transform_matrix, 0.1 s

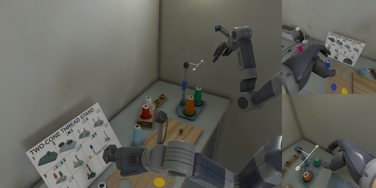R 489 -494 351, 44 3 -90, 17 -98 5, 44, tips 15 17 125, 23 76 125, 6 76 126, -10 40 66, -22 39 60. L 500 300 321, 42 -56 -71, -80 -60 0, 57, tips 15 -10 124, 24 -83 126, 6 -83 125, -10 -40 66, -22 -39 59. Base. Camera 178 720 865, 47 -71 -53, -84 -54 -2
right matrix: 0.883 0.174 0.436 0.489 0.177 -0.984 0.035 -0.494 0.435 0.046 -0.899 0.351; gripper: 0.044; thumb: 0.015 0.017 0.125; index: 0.023 0.076 0.125; middle: 0.006 0.076 0.126; ring: -0.010 0.040 0.066; little: -0.022 0.039 0.060
left matrix: 0.427 -0.798 0.425 0.500 -0.564 -0.603 -0.564 0.300 0.706 0.001 -0.708 0.321; gripper: 0.057; thumb: 0.015 -0.010 0.124; index: 0.024 -0.083 0.126; middle: 0.006 -0.083 0.125; ring: -0.010 -0.040 0.066; little: -0.022 -0.039 0.059
base: 0.000 0.000 0.000

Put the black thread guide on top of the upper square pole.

right matrix: 0.880 0.174 0.442 0.488 0.177 -0.984 0.035 -0.494 0.441 0.047 -0.896 0.349; thumb: 0.015 0.018 0.125; index: 0.023 0.077 0.125; little: -0.021 0.039 0.059
left matrix: 0.428 -0.798 0.424 0.501 -0.565 -0.603 -0.564 0.300 0.705 0.002 -0.709 0.321; gripper: 0.058; thumb: 0.015 -0.011 0.124; index: 0.024 -0.083 0.125; little: -0.021 -0.039 0.059
